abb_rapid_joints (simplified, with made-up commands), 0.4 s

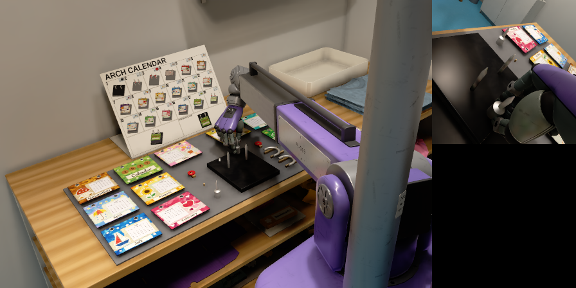R joints 26 82 317 26 -111 -128, 700 -241 42, -9 -1 -100, -29 96 1, 2, tips 15 37 121, 24 62 123, 5 46 120, -8 29 64, -17 31 56. Torso joints 687. Base. Camera -244 536 785, 69 -51 -51, -63 -78 -6
MoveAbsJ [25.5,82.2,316.7,25.7,-110.5,-127.7], v10, fine, tool0;
g_MoveTo 2.4;
Set_thumb [15.1,36.6,121.3];
Set_index [23.9,61.6,122.5];
Set_middle [5.3,46.4,120.0];
Set_ring [-7.7,28.7,64.1];
Set_little [-17.0,30.6,56.2];
Set_torso [687.4];
Set_base [0.0,0.0,0.0];

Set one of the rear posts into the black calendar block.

MoveAbsJ [27.1,82.0,302.9,30.1,-105.5,-118.0], v150, fine, tool0;
g_MoveTo 0.0;
Set_thumb [18.4,47.9,117.2];
Set_index [22.1,52.4,120.4];
Set_middle [5.2,45.5,119.5];
Set_ring [-7.9,28.6,63.8];
Set_little [-16.5,30.5,57.5];
Set_base [-0.3,0.1,0.0];
